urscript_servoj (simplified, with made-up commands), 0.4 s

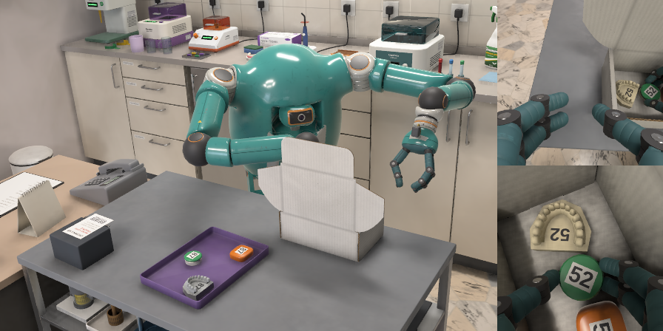R joints 89 41 -62 99 57 -79 141, 568 -19 28, 37 17 -91, 42 -91 0, 40, tips 0 -29 146, 12 28 147, -12 28 147. L joints 80 69 -42 101 -97 61 -86, 626 168 164, 48 -47 -74, -69 -72 0, 24, tips 0 21 146, 12 -20 147, -12 -20 147. Torso joints 409. Base. Camera 1892 -422 853, -90 13 -41, 17 98 -7
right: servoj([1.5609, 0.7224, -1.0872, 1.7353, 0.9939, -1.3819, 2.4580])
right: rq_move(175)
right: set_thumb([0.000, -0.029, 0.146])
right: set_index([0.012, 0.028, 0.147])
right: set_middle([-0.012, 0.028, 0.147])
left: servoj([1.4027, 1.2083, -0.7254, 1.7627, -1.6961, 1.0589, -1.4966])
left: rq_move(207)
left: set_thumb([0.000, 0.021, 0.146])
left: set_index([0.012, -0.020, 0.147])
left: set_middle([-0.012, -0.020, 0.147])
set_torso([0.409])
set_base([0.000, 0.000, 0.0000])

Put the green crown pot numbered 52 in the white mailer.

right: servoj([1.5589, 0.7221, -1.0877, 1.7351, 0.9916, -1.3798, 2.4574])
right: rq_move(156)
right: set_thumb([0.000, -0.033, 0.146])
right: set_index([0.012, 0.032, 0.147])
right: set_middle([-0.012, 0.032, 0.147])
left: rq_move(206)
left: set_index([0.012, -0.019, 0.147])
